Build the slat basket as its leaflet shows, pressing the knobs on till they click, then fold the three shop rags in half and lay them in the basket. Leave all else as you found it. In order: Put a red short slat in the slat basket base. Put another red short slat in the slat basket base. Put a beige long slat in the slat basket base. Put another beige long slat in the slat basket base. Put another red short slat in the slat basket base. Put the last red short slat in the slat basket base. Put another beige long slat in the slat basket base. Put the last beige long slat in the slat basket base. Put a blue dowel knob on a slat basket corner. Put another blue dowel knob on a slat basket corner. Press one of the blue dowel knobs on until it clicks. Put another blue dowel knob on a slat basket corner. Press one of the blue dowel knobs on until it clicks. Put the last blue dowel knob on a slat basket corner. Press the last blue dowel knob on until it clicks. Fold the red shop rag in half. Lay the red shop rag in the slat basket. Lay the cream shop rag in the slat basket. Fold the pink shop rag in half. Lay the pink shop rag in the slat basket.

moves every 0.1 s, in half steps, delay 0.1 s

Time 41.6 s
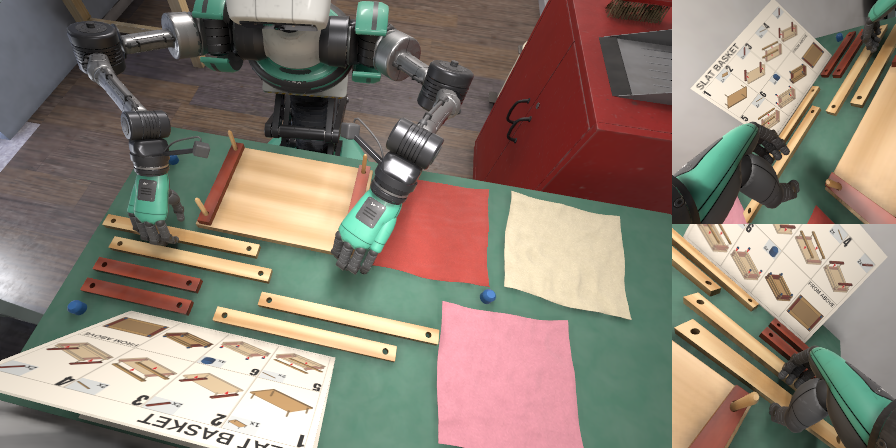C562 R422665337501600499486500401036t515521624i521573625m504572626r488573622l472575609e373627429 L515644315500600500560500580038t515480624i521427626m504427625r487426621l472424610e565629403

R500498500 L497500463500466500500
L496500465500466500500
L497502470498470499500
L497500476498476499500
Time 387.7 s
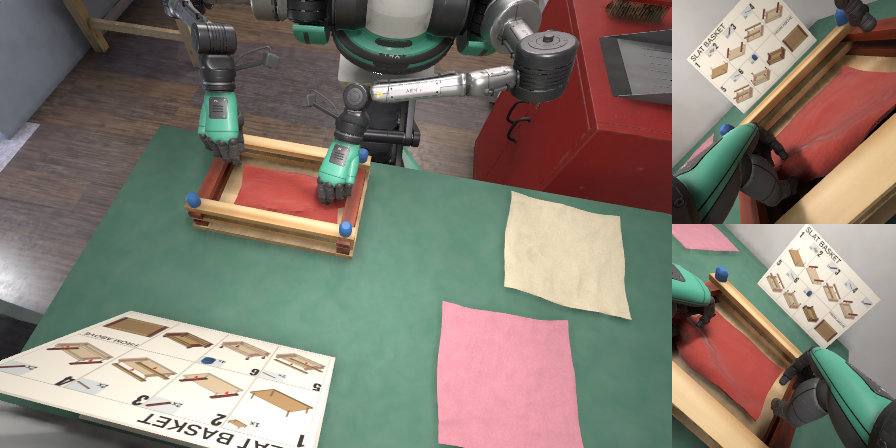C562 R455647371501600501497501400011t515528624i515565626m506543574r490541566l479539560e415617468 L503667360499600493537507593015t515475624i516433625m506456570r490459562l479460556e598602384

Lm500500502l500500501
L500500500502500499500
L500502500504500499500r500500501l501500501
L500502500504500499500
L501502498506500500500t500501500m500500501
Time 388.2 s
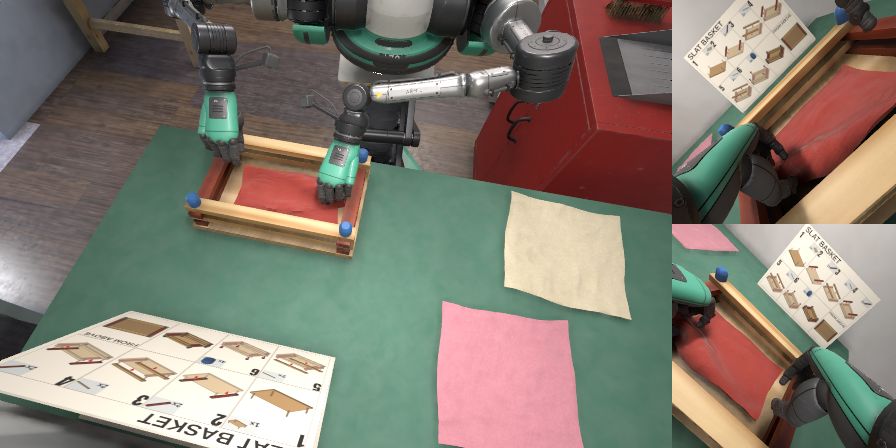C562 R455647371501600501497501400011t515528624i515565626m506543574r490541566l479539560e415617468 L503668360499600495537505593015t515475624i516433625m506456572r490459564l479460557e598602384

L501504498507500498500t500504500i499496500r500500501l500500501
L501504498505500497500t500503500m500500502r500500502
L501502498502500499500t500508500i500490500m500500502l500500502
L501502498t500504501i500494501
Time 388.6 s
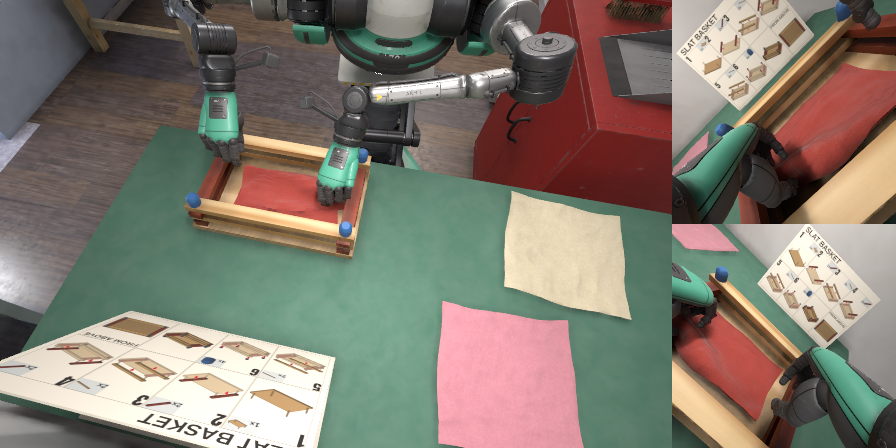C562 R455647371501600501497501400011t515528624i515565626m506543574r490541566l479539560e415617468 L503668359500600499537501593018t515477624i515431625m506457573r491459565l479460558e598603384

L501502498t500509501i500489501l500501501
L499502496t500505500i500493500
Lt500510500i500488500
Lt500504500i500494500
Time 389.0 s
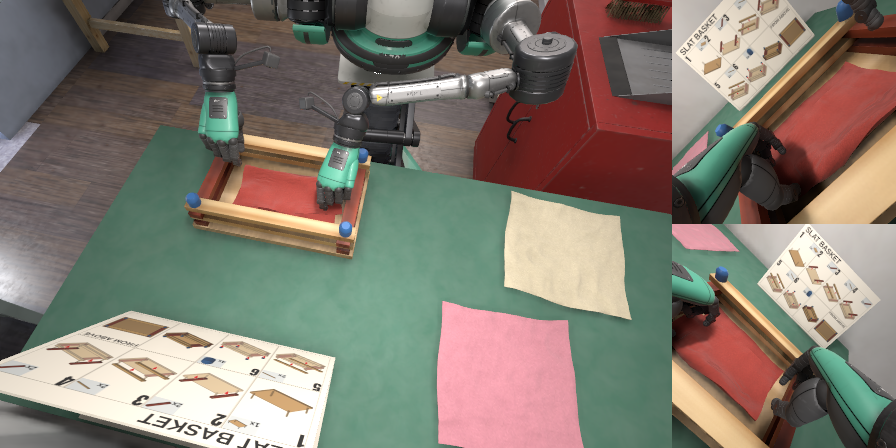C562 R455647371501600501497501400011t515528624i515565626m506543574r490541566l479539560e415617468 L503668359500600499537500593031t515485625i515421625m506457574r491459566l479461560e598603384

L501502498t500509500i500491500
L501502496t500507499
Lt501513499i500488499
L499502498t501508499i500491499
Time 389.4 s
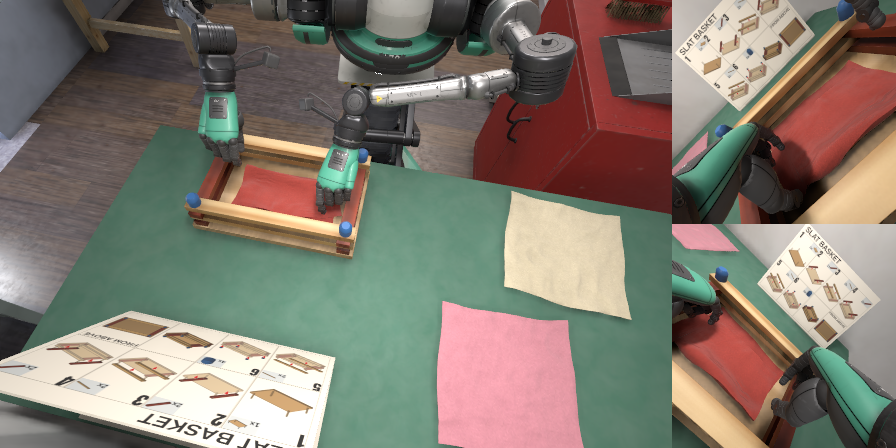C562 R455647371501600501497501400011t515528624i515565626m506543574r490541566l479539560e415617468 L503668358500600499537500593044t515494624i515413625m506457574r491459566l479461560e597603384

L499502498t500505500i500489499
L499500496i500492499
Lt499500501
Lt500501501i500497500
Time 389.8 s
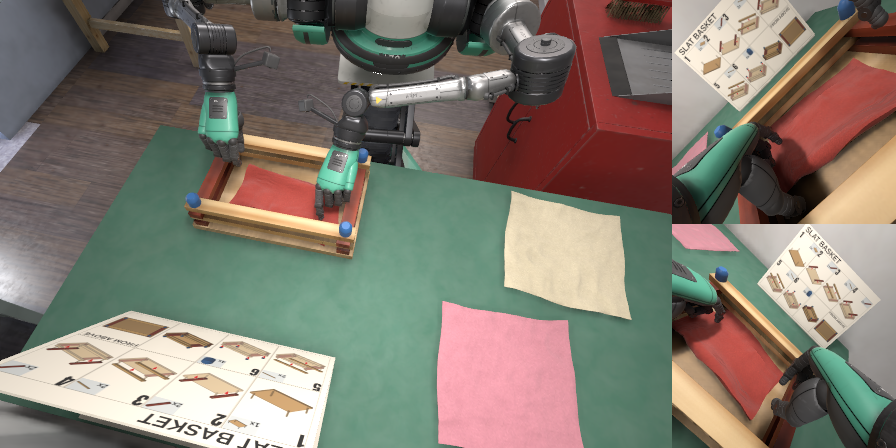C562 R455647371501600501497501400011t515528624i515565626m506543574r490541566l479539560e415617468 L503668358500600499537500593057t515501624i515400624m506457574r491459566l479461560e597604384

L501500498t500501500i500502501
L499500496t500502500
Li500504501
Lt500503500i500502501
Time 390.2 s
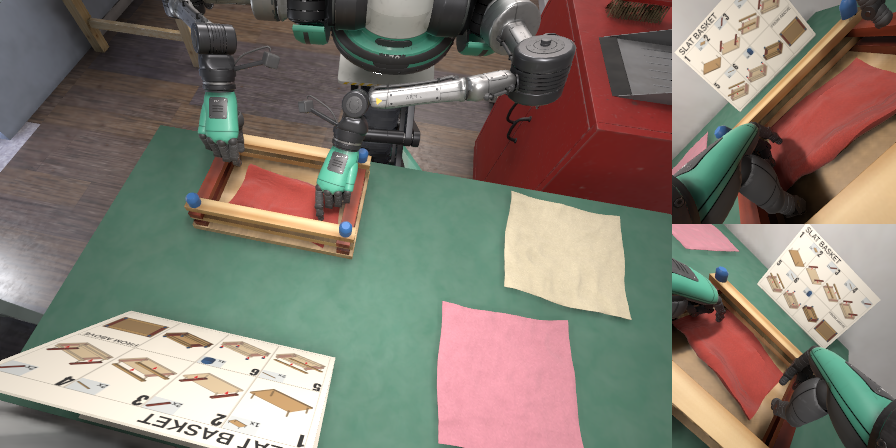C562 R455647371501600501497501400011t515528624i515565626m506543574r490541566l479539560e415617468 L503668357500600499537500593059t515502624i515401625m506457574r491459566l479461560e597604384

L501500498
Lt500503500i500500501
L499500496
Lt500502500i500498500e498494501
L499502498
hold
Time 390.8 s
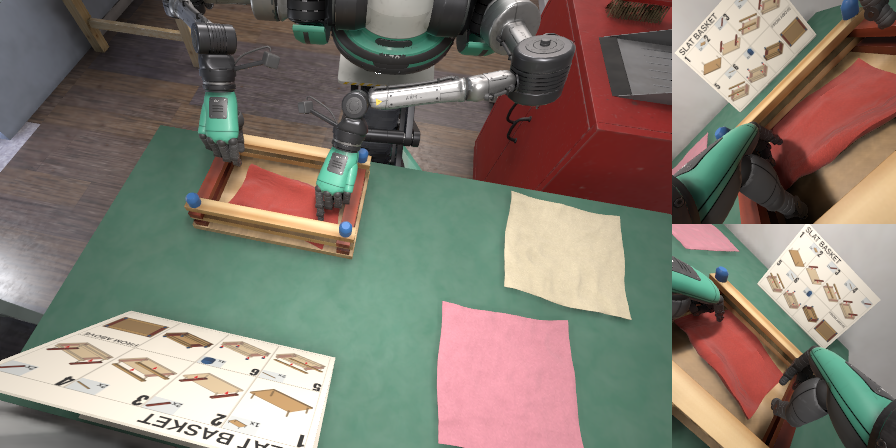C562 R455647371501600501497501400011t515528624i515565626m506543574r490541566l479539560e415617468 L503668356500600499537501593063t515506624i515401626m506457574r491459566l479461560e597603384

Li500499500
L501500498i500499500
L501492498
L501484498i500499500
L500476500
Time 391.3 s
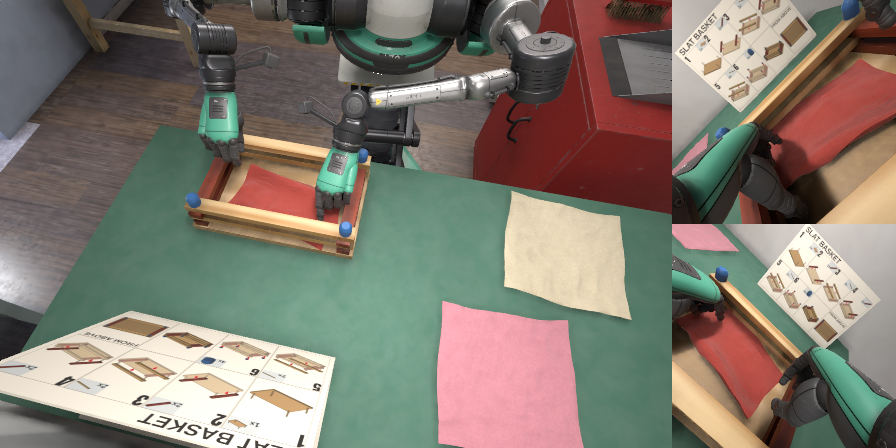C562 R455647371501600501497501400011t515528624i515565626m506543574r490541566l479539560e415617468 L503667356500600499537500593064t515507624i515400626m506457574r491459566l479461560e597603384

L500472500
L500470500i500501500
L500472500i500501500
L500474500
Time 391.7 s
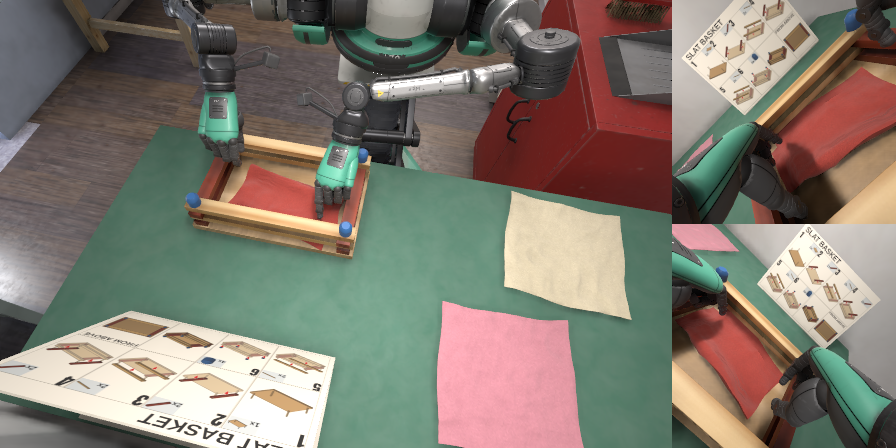C562 R455647371501600501497501400011t515528624i515565626m506543574r490541566l479539560e415617468 L503662356500600499537500593064t515507624i515400625m506457574r491459566l479461560e597601385

L500478500
hold
hold
hold
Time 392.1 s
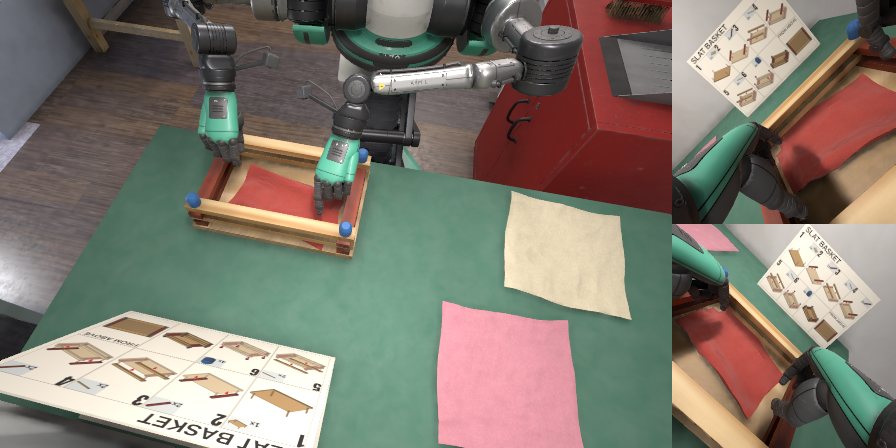C562 R455647371501600501497501400011t515528624i515565626m506543574r490541566l479539560e415617468 L503658356500600500537500593064t515507624i515400625m506457574r491459566l479461560e598600385

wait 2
L500498500t500497501i500503501
L499500498498500501500t500489502i500511502m500500498r500500498l500499498
L499500496496500501500t500496500i500505500m500500501r499500500l500499500
L500502494496500501500m500500501
L498500493496500501500t500502499i500499499l500500501
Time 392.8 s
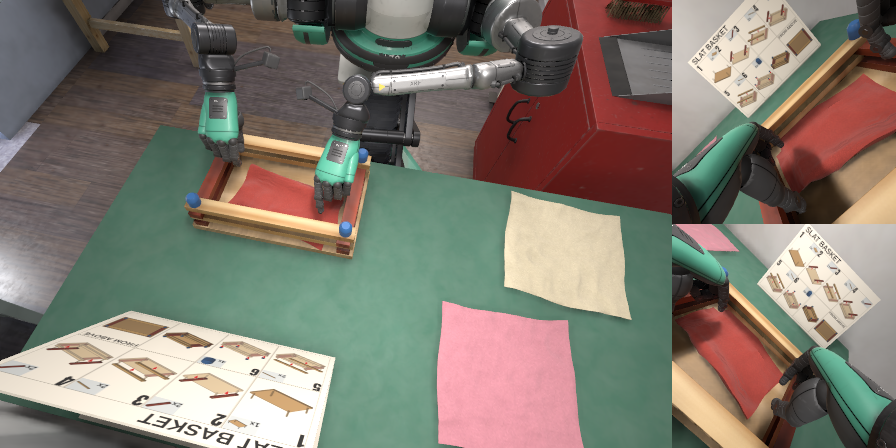C562 R455647371501600501497501400011t515528624i515565626m506543574r490541566l479539560e415617468 L503658355500600498537502593052t515500626i515408627m506457573r490459565l478461559e598600385

L498502493496500501500t500499499i500502499
L497500495493500502500t500497500i500504500e499494502
L500500494493500502500t500495500i500504500e499494502
L500500494t500496500i500505500e499494502
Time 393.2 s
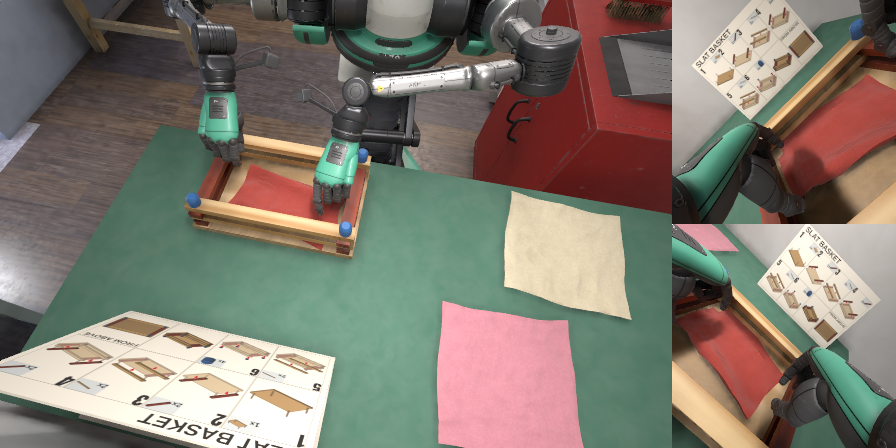C562 R455647371501600501497501400011t515528624i515565626m506543574r490541566l479539560e415617468 L502659354499600494537505593052t515500625i515409625m506457575r490459566l478461560e597600385

L500504494496500501500t500494500
L498502493494500500500t500497500i500504500
L499500496493500502500t500495500i500505500
L499500496i500505500
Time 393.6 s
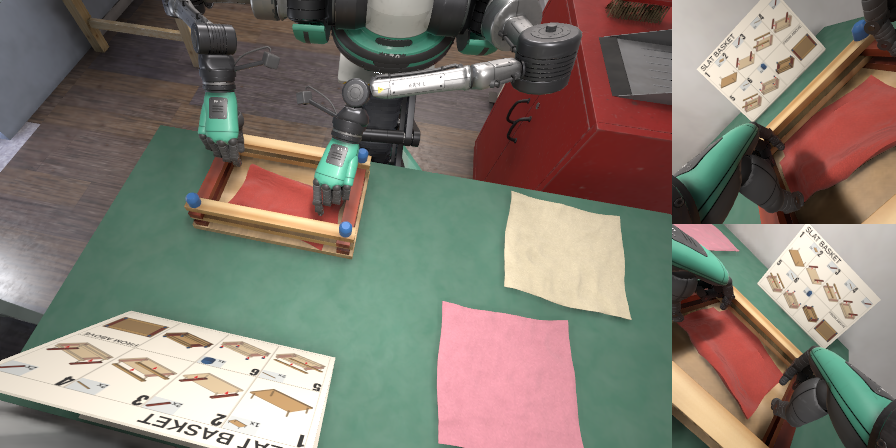C562 R455647371501600501497501400011t515528624i515565626m506543574r490541566l479539560e415617468 L502659352499600491537509592044t515495625i515414625m506457575r490459566l478461560e597599385

L500502494496500501500i500505500
L498502493496500501500t500497500
L499504496496500501500t500497500
L499510498t500497500
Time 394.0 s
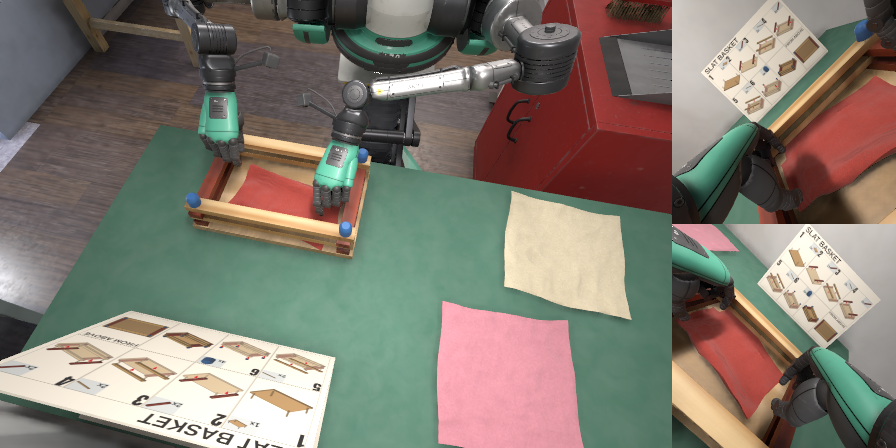C562 R455647371501600501497501400011t515528624i515565626m506543574r490541566l479539560e415617468 L502659351498599487537513592038t515491625i515420625m506457575r490459566l478461560e597599385

L500514500498500501500t500497500
L500518500i500504500
L502518501t501489499i501513499m500500498r500500498l501500498
L500520500t500498500i500501500m499500500r501500500l501500500
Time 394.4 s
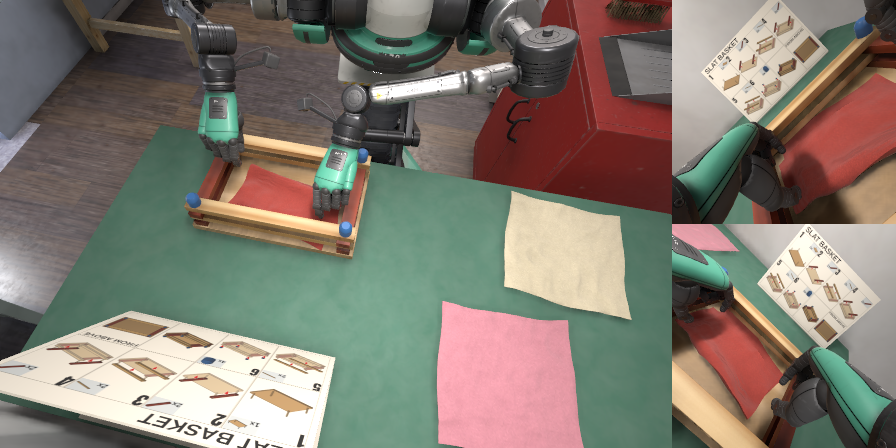C562 R455647371501600501497501400011t515528624i515565626m506543574r490541566l479539560e415617468 L502662350497599485537515592033t515487625i515421625m506457575r490459566l478461560e597601385

L499518502i500495500
L501516504m500500501
L502510507t500502500r500500501
L503506511
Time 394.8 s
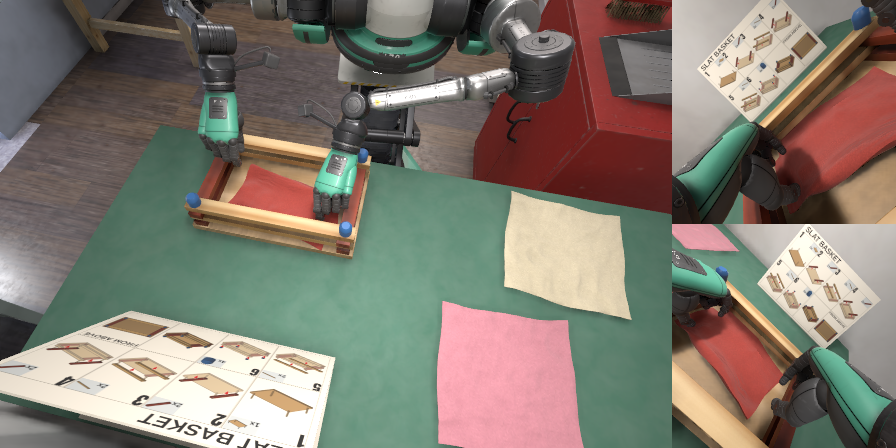C562 R455647371501600501497501400011t515528624i515565626m506543574r490541566l479539560e415617468 L502666350497599485537515592031t515485625i515421625m506457574r491459566l479461559e596603384

L504502514
L505502516t500503500
L504500516
L503500518
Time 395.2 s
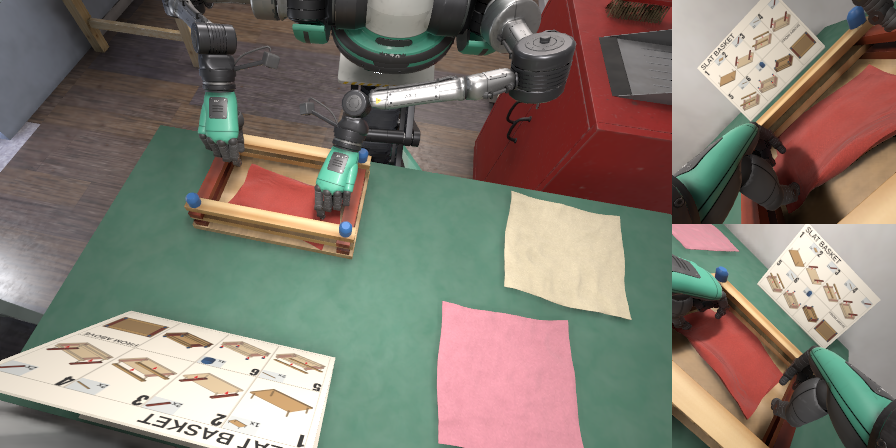C562 R455647371501600501497501400011t515528624i515565626m506543574r490541566l479539560e415617468 L502667353497599485537515592030t515483624i515421625m506457574r490459566l479461560e597603384

L504502516t501504500e499490502
L504502516502500499500e499490502
L504502516505500497500
L504502516507500498500
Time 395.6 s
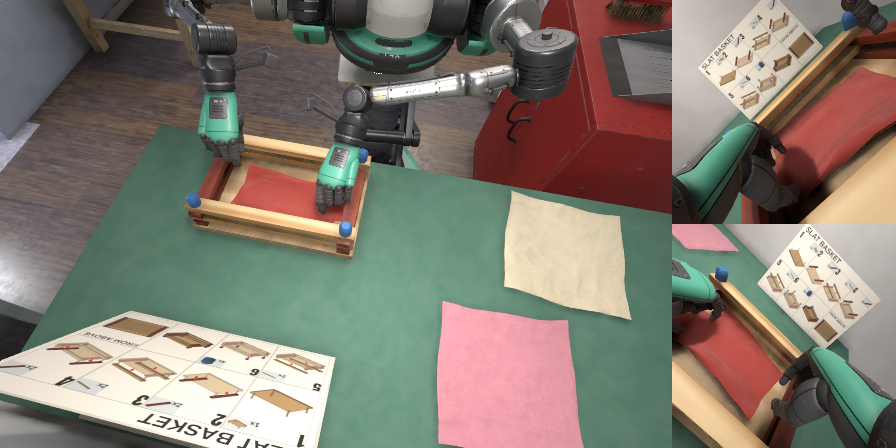C562 R455647371501600501497501400011t515528624i515565626m506543574r490541566l479539560e415617468 L503667356497599486537514592031t515485624i515421625m506457574r490459566l479461560e597601385

L504502514506500500500t501503501
L502502513506500500500
L502500513504500499500
L501494509502500499500t500502500
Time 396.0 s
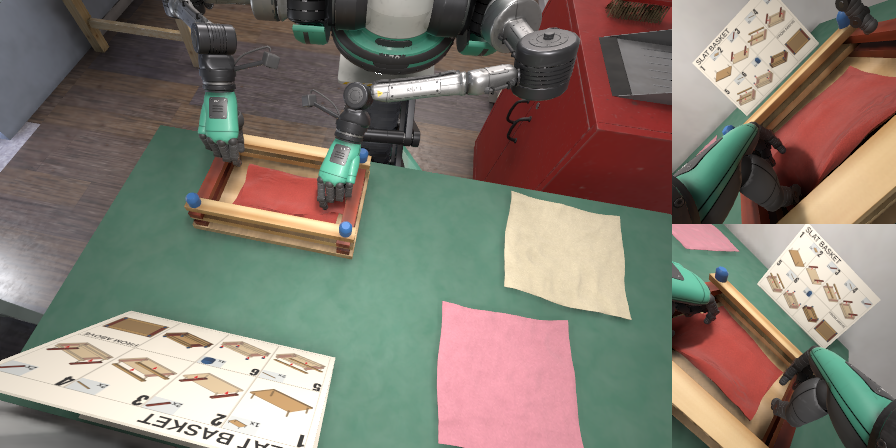C562 R455647371501600501497501400011t515528624i515565626m506543574r490541566l479539560e415617468 L504667359498600491537509592033t515486625i515421625m506457574r490459566l479461560e598601385

L501484504502500499500
L501476498t500500499
L501470496t500498500
L499470496
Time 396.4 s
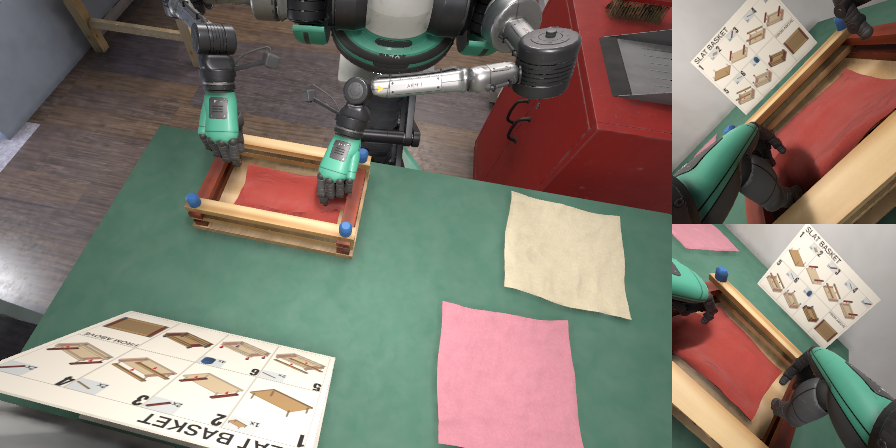C562 R455647371501600501497501400011t515528624i515565626m506543574r490541566l479539560e415617468 L504664360499600493537507593034t515488625i515421625m506457574r490459566l479461560e598600385

L499472496
L499476498
L501480498
L501488498
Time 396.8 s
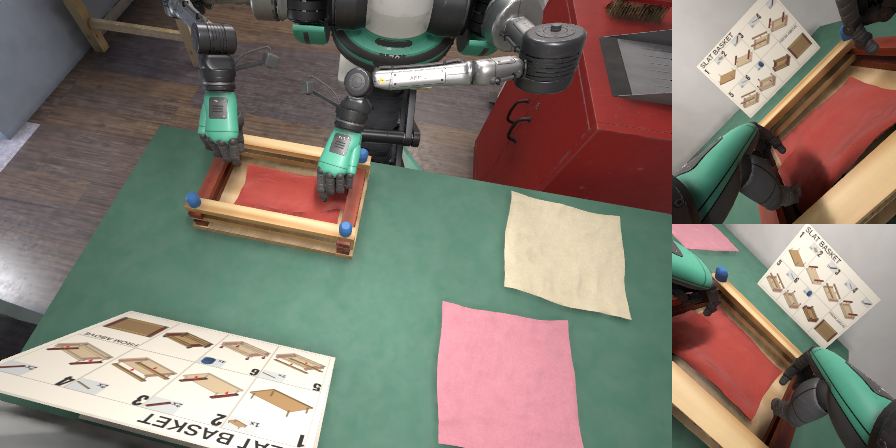C562 R455647371501600501497501400011t515528624i515565626m506543574r490541566l479539560e415617468 L504659360499600493537507593032t515486625i515421625m506457574r490459566l479461560e599599385

hold
hold
hold
R501504498t500502500i500499500 Lt500498500i500502500
R503510497t500503500i500497500 L501500498t500494499i500506499m500500498r500500498l500500499
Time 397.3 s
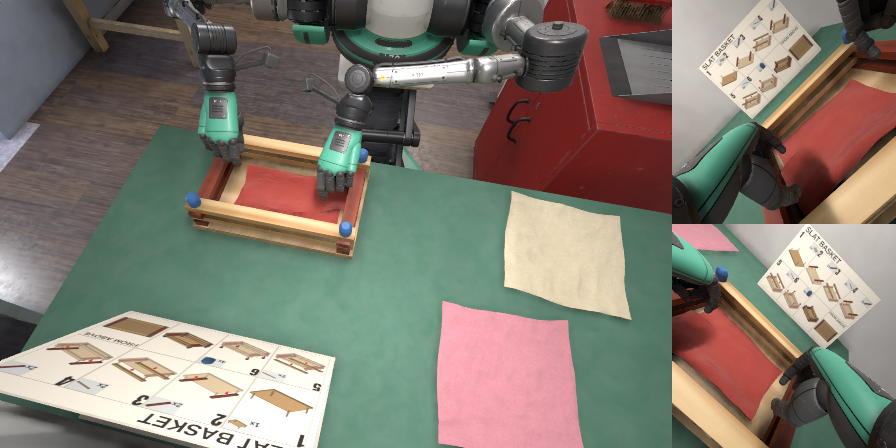C562 R455647371501600501497501400011t515528624i515565626m506543574r490541566l479539560e415617468 L504657359499600493537507593032t516486625i515421625m506457574r490459566l479461560e599598385

R504516495t500505499i500496499l500500499 L499500496498500501500t500496500i500505500m500499500r499500500l500501500
R504520493t500502500i500498500l500499500 L499500496t500497500m500500499
R502522492t500503499i500497499 L501500496t500493499i500506499m500500498r500500499l500500499
R504522493t501506498i501494498m500500498r500500498l500500498 L501500496498500499500t499496500i499503500m500500501r500500501l500499500
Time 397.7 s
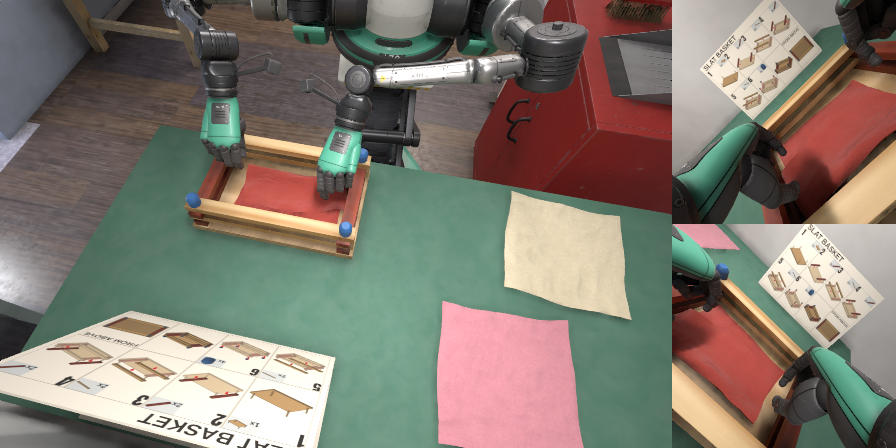C562 R456650370501600501497501400005t515532624i516562625m506543574r490540566l479539559e415617467 L504657359498600492537508593026t516482624i515425625m506456574r490460566l479461560e599598385

R505522491t500503500i500497500m500500501r499500500l500501500 L499500496t499496500i499504500e498496501
R505522491t500501500i500499500m499500500l500501500 L499500496498500501500t500499500i500501500m500500502r500500501l500500501e499494502
R505522491t499497501i499503501m500500501r500500501 L499500496498500501500t500494499i501507499m500500498r500500498l500500499
R504522493t500502501i500497501l501500500 L501502496t500497500i500503500m500500501r500500499l500501500
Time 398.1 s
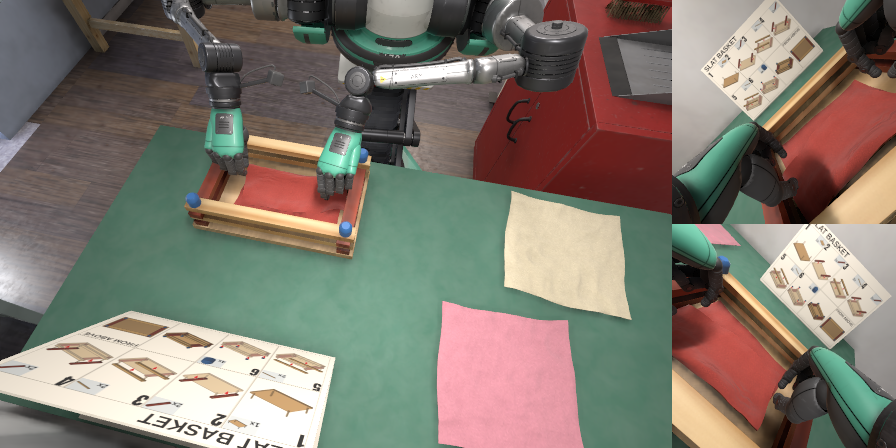C562 R457654368501600501497501400000t515535624i516558625m506543574r490540566l478539559e415617466 L503657358498600490537510592019t515477624i515429625m506456574r490460566l478460560e599598386

R505522491i500498501 L499500496498500499500t500497501i500502501m500500501
R505522491t500504500i500495500 L501500496498500501500t500498501i500502501r500500501
R502522492t500505500i501494500 L501500496498500501500t500496500i500504500l501500500
R502522494t500505500 L501500496t500495500i500505500
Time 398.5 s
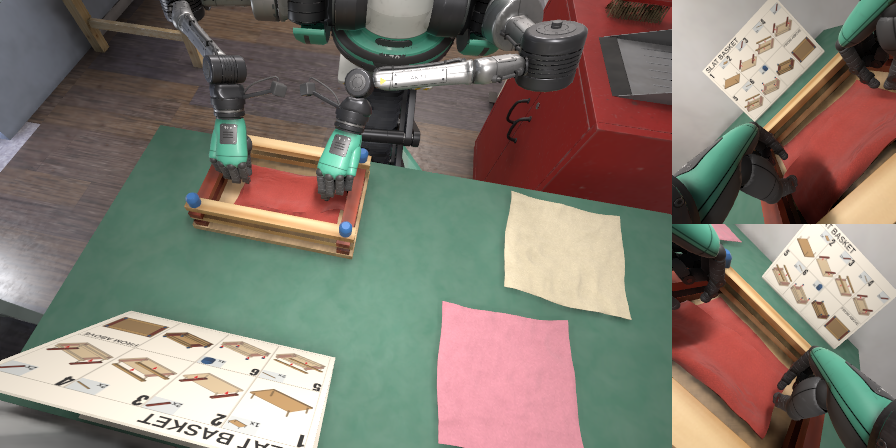C562 R458659366501600501497501400000t515537624i516556626m506543574r490540566l479539559e415617464 L503658357498599489537511592013t515473625i515433626m506457574r490460565l478461559e599598386

R501518496t500504500i501496499 L499500496498500499500t500495500i500505500
R501514498t500503499i501495499 L499500496t500495500i500505500
R502514499t500508497i501491497m500500498r500500498l500500499 L499500496498500501500t500495500i501506500
R502514501t500505498i500494498m500500497r500500497l500500497 L499500496498500501500t500497499i501503499m500500499
